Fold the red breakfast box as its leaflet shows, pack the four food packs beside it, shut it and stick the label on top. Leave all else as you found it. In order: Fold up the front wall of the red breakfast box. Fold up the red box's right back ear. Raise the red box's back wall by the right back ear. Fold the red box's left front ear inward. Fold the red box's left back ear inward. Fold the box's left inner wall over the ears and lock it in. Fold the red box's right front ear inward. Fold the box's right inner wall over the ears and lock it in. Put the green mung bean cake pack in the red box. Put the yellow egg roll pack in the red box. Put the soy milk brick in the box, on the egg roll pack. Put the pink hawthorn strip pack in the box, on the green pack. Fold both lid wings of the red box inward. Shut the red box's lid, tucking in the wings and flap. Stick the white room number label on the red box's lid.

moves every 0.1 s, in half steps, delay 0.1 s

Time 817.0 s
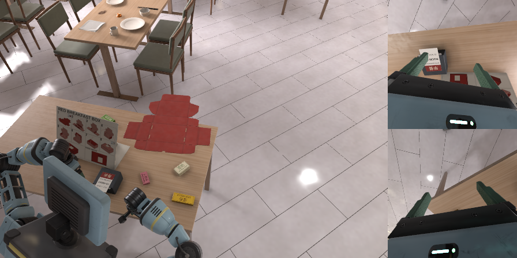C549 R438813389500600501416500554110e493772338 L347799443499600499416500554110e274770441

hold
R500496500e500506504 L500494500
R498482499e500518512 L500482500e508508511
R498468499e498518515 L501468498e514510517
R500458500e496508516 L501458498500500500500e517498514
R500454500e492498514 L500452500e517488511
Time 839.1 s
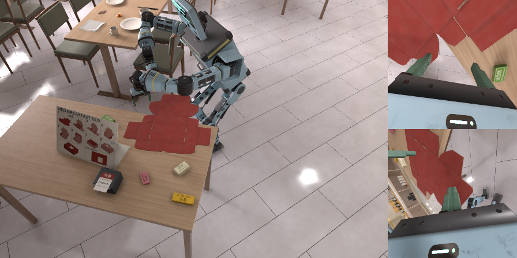C549 R427815638527576441450564559000e404753746 L415819586502600502417503444096e488765573

B531469582
B530470580
B530471578
B529472576
B528473573
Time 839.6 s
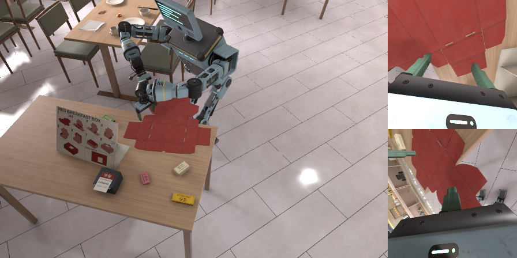C549 R424815614542576450436564544000e370753707 L426819561502600502435503424096e502765568

B526474569
B524475564
B522477560
B520479555
B519481550
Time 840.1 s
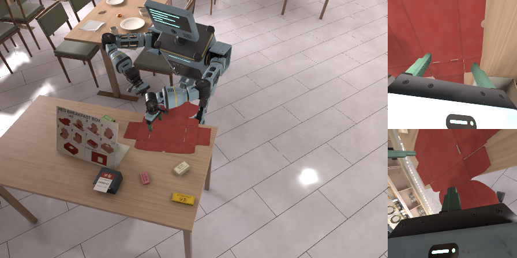C549 R427815593553576462428564527000e352753670 L442819542501600503456503410096e514765567

B517483544
B514485538
B511488532
B509490526
B506493519
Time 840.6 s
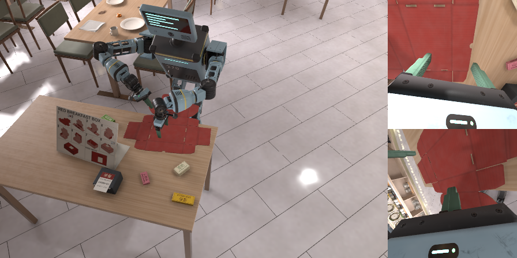C549 R432815581558576470424564516000e346753648 L454819532501600503469503405096e521765568

B504495511
B502498505
hold
hold
hold
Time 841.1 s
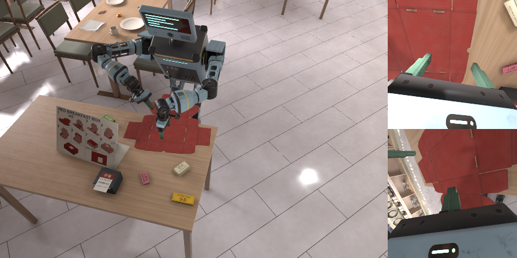C549 R432815579558576471424564515000e345753644 L455819532501600503471503404096e522765568

hold
hold
B504499510
B510498527
B515497543
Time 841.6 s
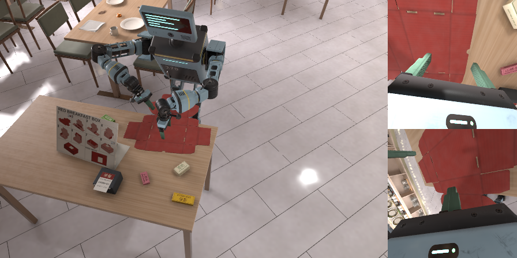C549 R435815577559576472424564512000e346753638 L460818530501600503474503403096e525764568

B518497549
B516497544
B511497530
hold
hold
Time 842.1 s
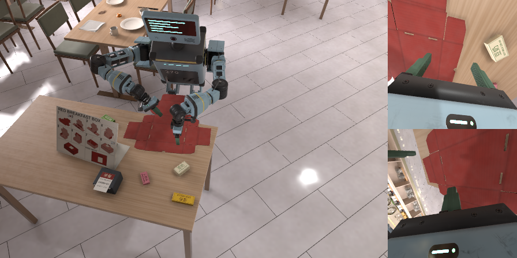C549 R447815565562576481423564502000e350753614 L477819521500600503487503401096e537765568

hold
hold
hold
hold
hold
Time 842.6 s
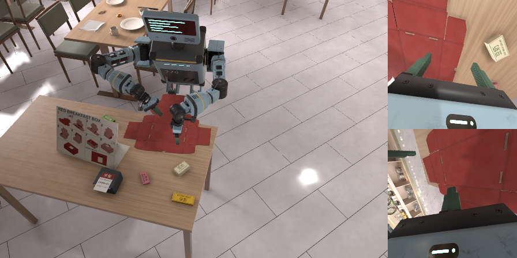C549 R446815565562576480423564502000e350753615 L477819522500600503487503401096e536765568

R514522499500498500500 L479512504
R529546498 L459530507500498500500
R541566496500498500500 L447550509
R551574491498498499500e550524450 L445562508500498500500
R557574493 L457574508
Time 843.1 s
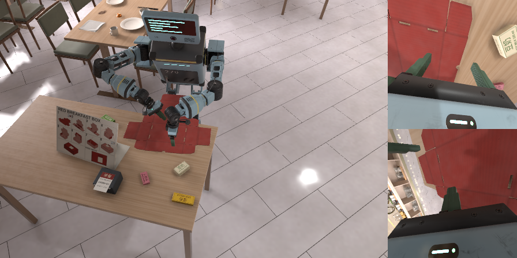C549 R457831564563576482423564501000e358758606 L465831524501600504488504401096e527770569

R554568493 L473578503
R546556496499500502500 L485568503
R534540496 L488550500
R517520498 L494526499
R505506498
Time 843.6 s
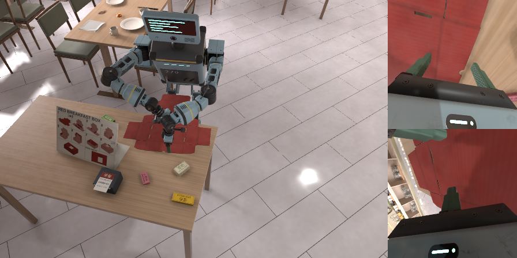C549 R466842563562576482423563501000e369765597 L461844524500600504488504401096e520779571

R500500500
L502500501
hold
R500502500
R500514500
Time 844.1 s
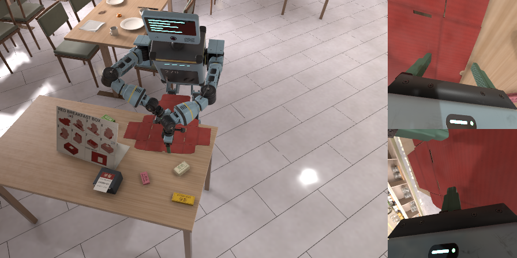C549 R466842563562576482423563501000e369765597 L462844524500600503488503401096e521779571

R500526500
R500530500
R500528500
R499530502
R499532502
